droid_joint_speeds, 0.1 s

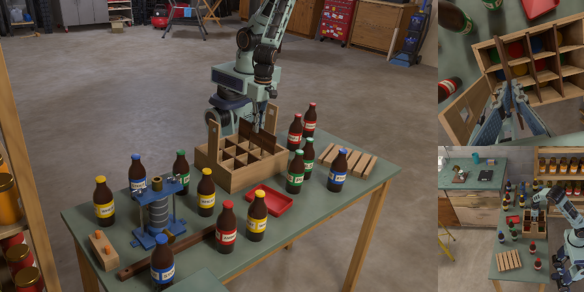R joints 7 33 -43 121 35 40 -67, 325 -281 165, -1 0 -100, -13 -99 0, 5. Torso joints 431. Base. Camera 1082 -1294 779, -60 63 -49, 71 70 5

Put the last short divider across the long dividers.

[0.21, 0.22, 0.26, 0.01, 0.23, -0.23, -0.17, 1.00, 0.000, 0.000, 0.000, 0.00]
